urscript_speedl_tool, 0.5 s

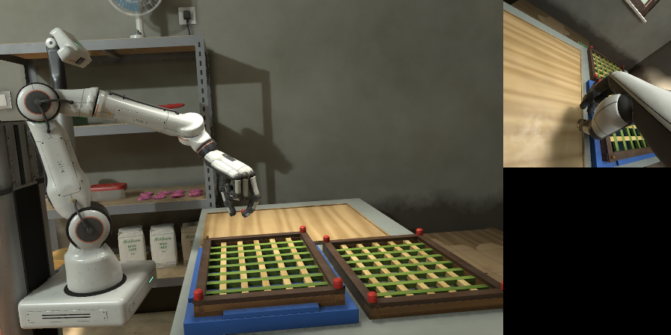R -54 299 1198, 1 100 -2, 94 -2 -34, 24, tips 21 43 177, 34 89 178, 8 89 178, -14 57 93, -30 56 84. Base. Camera 1171, -1 14 99, 100 6 0

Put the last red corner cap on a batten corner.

speedl(in_tool([0.213, -0.088, -0.001, -0.01, -0.01, 0.07]), a=5)
rq_move(209)
set_thumb([0.000, 0.000, 0.000])
set_index([0.000, 0.000, 0.000])
set_middle([0.000, 0.000, 0.000])
set_ring([0.000, 0.000, 0.000])
set_little([0.000, 0.000, 0.000])
set_base([0.000, 0.000, 0.000])
